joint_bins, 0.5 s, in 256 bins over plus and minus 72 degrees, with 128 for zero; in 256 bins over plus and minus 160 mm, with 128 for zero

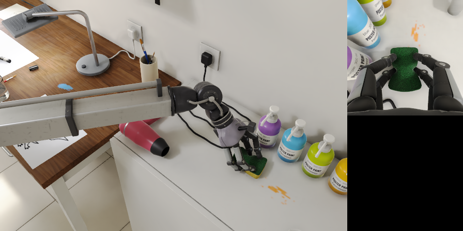R joints 81 190 232 -30 -62 142, 99 -1020 829, -37 -53 -76, -82 58 0, 35, tips 18 -26 147, 18 25 146, -18 24 146, -18 -26 146. Torso joints 686. Camera -444 -778 1611, 69 -2 -73, -5 -100 -1

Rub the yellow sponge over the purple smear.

130 110 109 113 139 134 69 128 128 128 128 128 128 128 129 129 128 128 128 128
